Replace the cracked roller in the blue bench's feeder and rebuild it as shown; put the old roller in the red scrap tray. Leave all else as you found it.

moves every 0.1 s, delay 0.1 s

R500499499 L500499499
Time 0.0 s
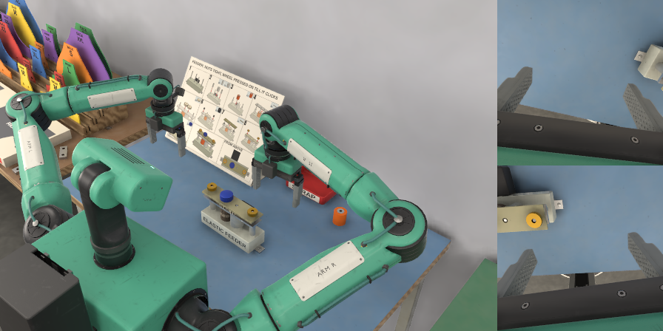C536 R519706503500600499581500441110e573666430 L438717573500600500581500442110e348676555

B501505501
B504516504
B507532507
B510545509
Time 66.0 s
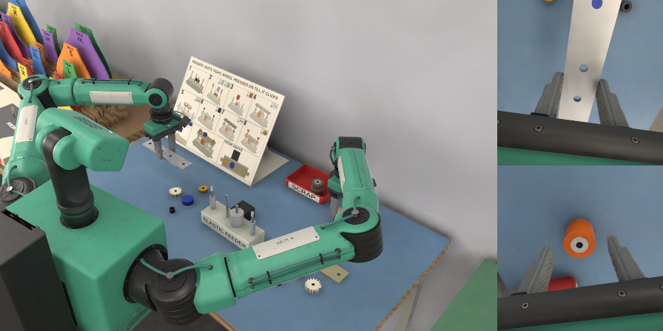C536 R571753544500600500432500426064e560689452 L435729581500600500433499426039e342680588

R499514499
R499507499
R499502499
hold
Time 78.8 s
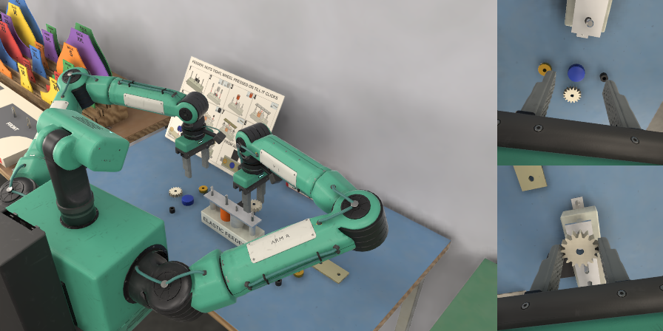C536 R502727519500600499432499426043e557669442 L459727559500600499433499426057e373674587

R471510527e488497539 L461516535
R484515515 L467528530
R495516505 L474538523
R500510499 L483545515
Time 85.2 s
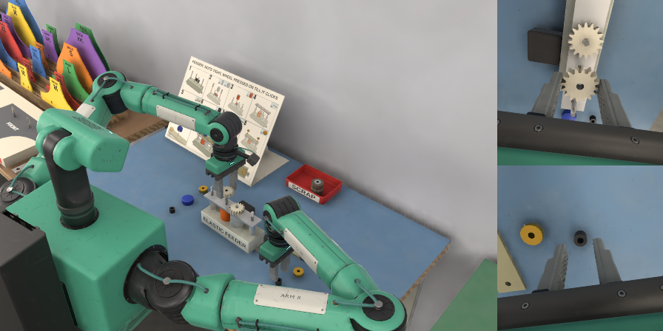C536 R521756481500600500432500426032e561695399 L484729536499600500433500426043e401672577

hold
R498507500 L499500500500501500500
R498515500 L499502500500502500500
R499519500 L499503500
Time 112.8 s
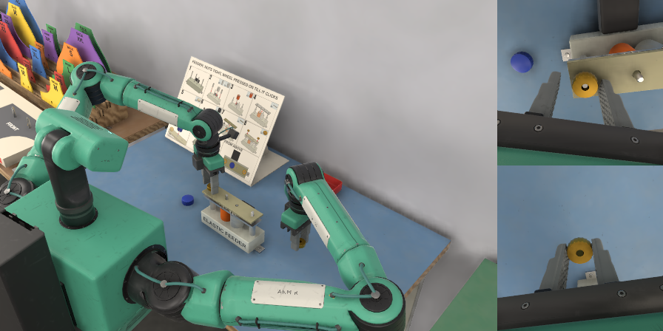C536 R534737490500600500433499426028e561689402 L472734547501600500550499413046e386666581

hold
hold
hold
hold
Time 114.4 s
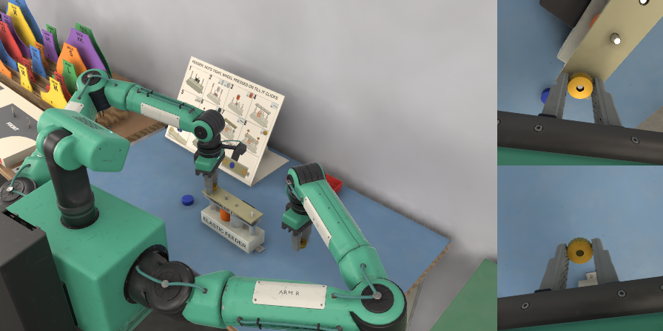C536 R535737490499600500433499426028e561689402 L473734546500600499462499408029e387673583

L498499500501545500500
L498499500501545500500e503510502
L498499500501545499500
L498499500501544499500
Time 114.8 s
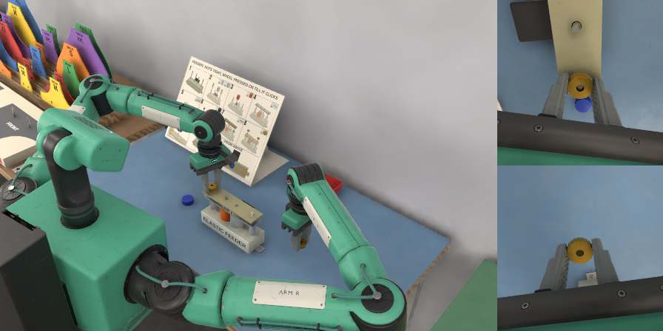C536 R535737490499600500433499426028e561689402 L473734546500600499413499450029e388678585

L498499500501544499500e501508502
L498499500501545499500
L498499500500545499500
L498499500500545499500e501509502
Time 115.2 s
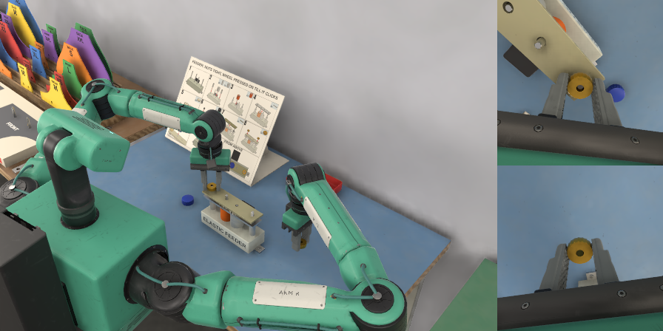C536 R535737490499600500433499426028e561689402 L473734546499600499401499513029e389682586

L498499500500545499500
L498499500500546499500
L498499499500539499500
L498499499500528499500e501503500
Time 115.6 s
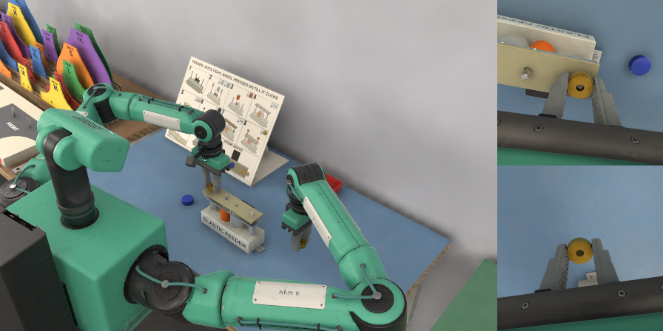C536 R535737490499600500433499426028e561689402 L473734546500600499432500573028e389687587

L498499500500493500500
hold
hold
hold
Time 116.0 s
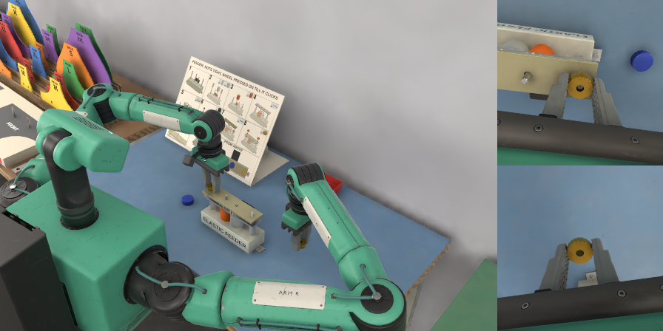C536 R535737490499600500433499426028e561689402 L473734546500600499429501571028e389686586

hold
L499499500500498500518
hold
hold
hold
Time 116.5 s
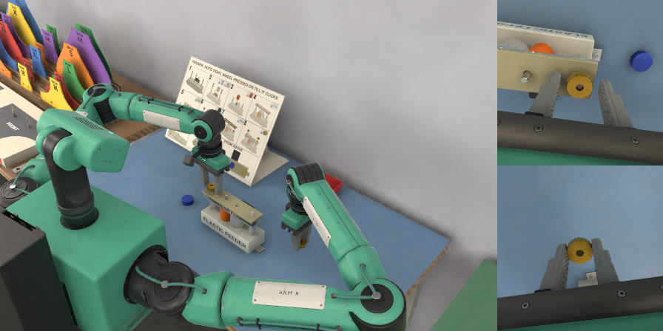C536 R535737490499600500433499426028e561689402 L473734546500600499428500570046e389686586

R498496500 L498499499500492500500
R497489501 L498498499500472500500
R492483506 L498496500500459500500
R482479515 L499491500500468500500
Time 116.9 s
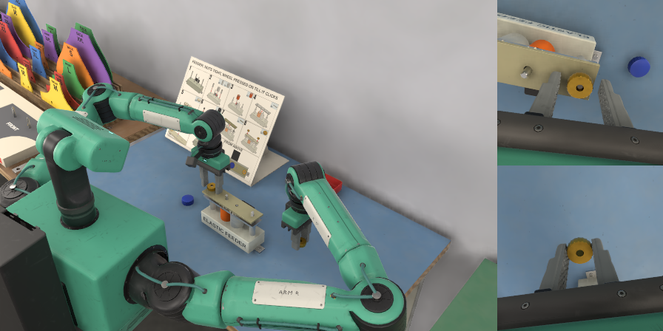C536 R534734490499600500432499426028e561687403 L473734546500600499413500549046e389685586

R473479524 L497486502500482500508
R466484530e501475542 L491483506500488500500
R463491533e499475546 L486483511500487500500
R462495534e497478549 L484488513500484500500
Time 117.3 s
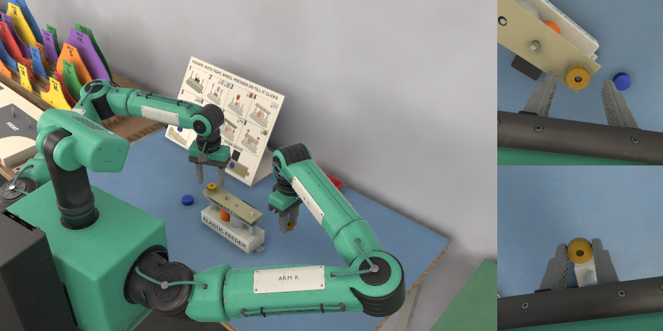C536 R523727500500600499432499426028e561678420 L471728548500600499402500521054e385681586

R462499533e495482549 L482495515500482500500
R464501532 L478499519500481500500
R468503528 L474500521500481500500e469499506
R478507519 L474502521500481500500e470500505
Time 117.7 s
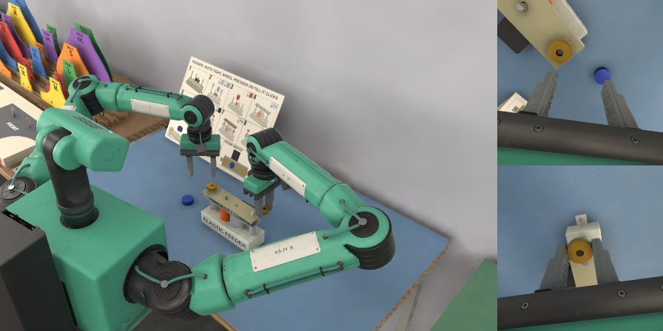C536 R510727513500600499432499426028e559672435 L465726554500600499400500498054e378680588

R488509510 L477505518500481500500e474502504
L482511514500481501500e479505504
R498501500 L486516511500481501500
R499499499 L489522508500481500500
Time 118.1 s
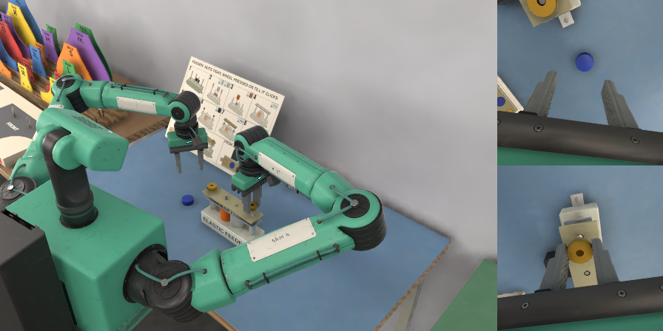C536 R503730518500600499432499426028e557671444 L454730562500600499406500467054e365681590

L491526507500481500500
L493528505500481500500
L495529503501481500500
L496531501501481500500e500512502
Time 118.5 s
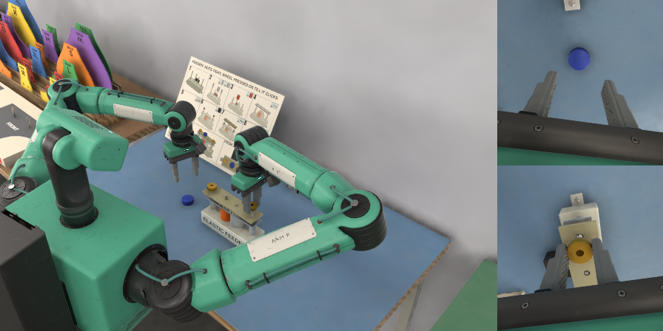C536 R503730518500600500432499426028e557671444 L451741565500600499419500442054e361687591

L498529500500483500500e500510502
L498523500500488500500
L499516500500493500500
L499508499500497500500
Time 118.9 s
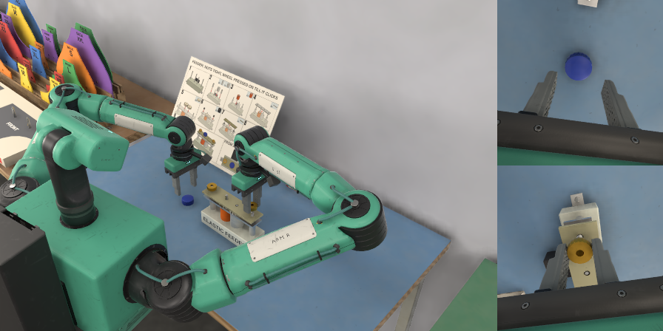C536 R503730518500600500432499426028e557671444 L450752566500600500432500426054e361689592

hold
hold
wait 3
R500499499 L500499499
hold
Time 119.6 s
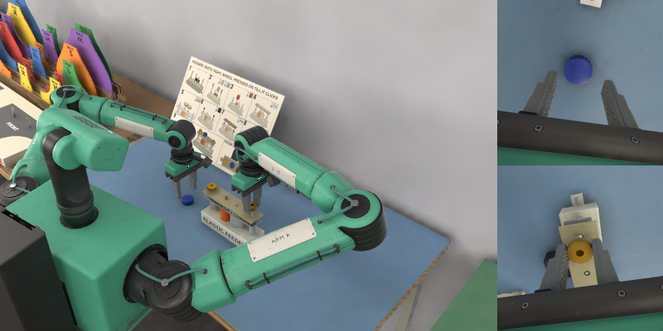C536 R503730518500600500432499426028e557671444 L450754566500600500434499425054e361691592

L500499499
R499499499
hold
R499500499 L500501500
R499503499 L501510500500501500500
R499505499 L501518500
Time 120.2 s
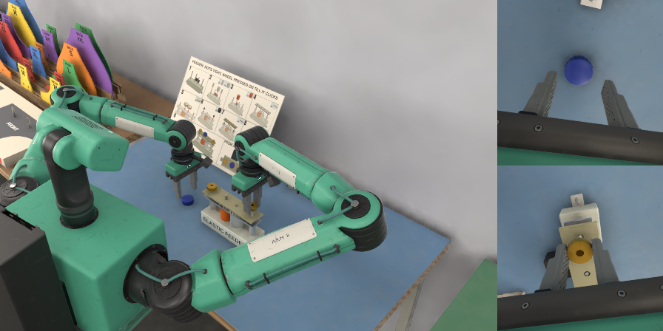C536 R504730518500600500432499426028e557671443 L451755566500600500434500425054e362692592

R499506500 L500521500500501500500
R499505500 L499518500
L499510500
hold
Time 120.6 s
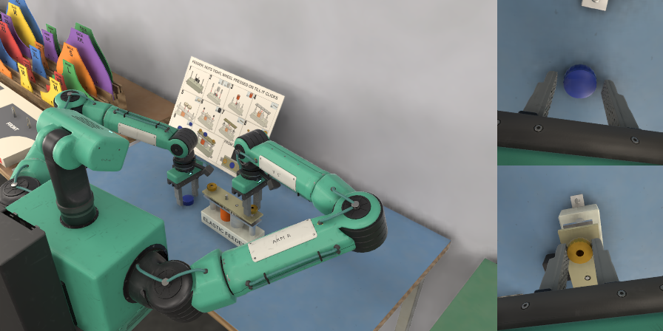C536 R504733518500600499432499426028e558672444 L451762566499600499433499426054e363695592

L499499499
hold
R499499499 L499499499500500500460
R499502499 L499499499500500500460
R499504499500507500500 L499499499500500500460
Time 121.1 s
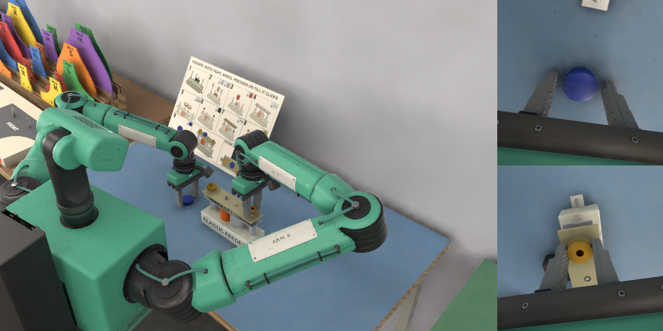C536 R503733518500600500432499426028e558673444 L451763566500600499433499426044e363696592

R499503499500528500500 L500499500500500500490
R498501499500547500500e496490501 L499499500500500500490
R498501499500556500500 L499499499500500500490
R498501499500552500500 L499496499
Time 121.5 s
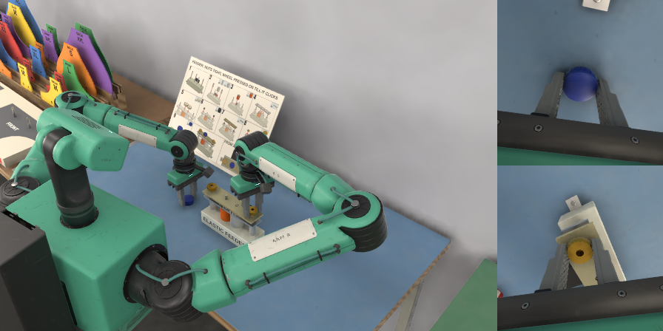C536 R504734518500600499411499455028e557671444 L451763566499600499433499426039e363696592

R498501499500533500500 L499488500e500492499
R498501499500515500518 L499476500
L497462501
R498501499500502500500 L494453504
